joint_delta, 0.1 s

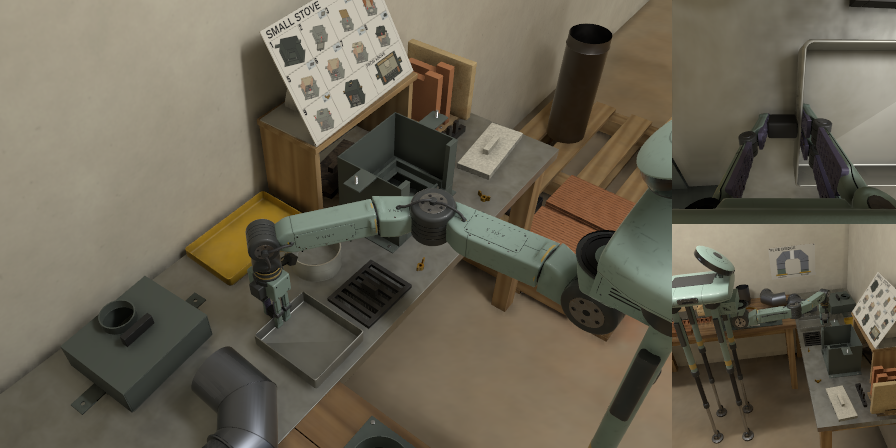R joints 2 91 -96 53 -86 86 141, 837 283 23, -1 0 -100, -100 -1 1, 35. Torso joints 614. Base. Camera 67 883 1266, 48 -52 -71, -76 -65 -4

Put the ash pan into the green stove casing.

R500503501501501502501490 B500500500
